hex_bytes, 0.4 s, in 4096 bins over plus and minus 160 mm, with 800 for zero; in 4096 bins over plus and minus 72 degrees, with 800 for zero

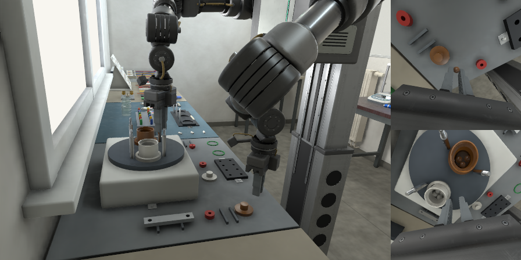R -96 272 795, 0 100 0, 43 0 90, 17. L 192 402 665, 0 100 0, 53 0 85, 13. Base. Camera 454, 1 33 94, 100 -4 0

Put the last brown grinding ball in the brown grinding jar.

799C4D98C7FC80D706E9FC047D1674800800800EBF800800800
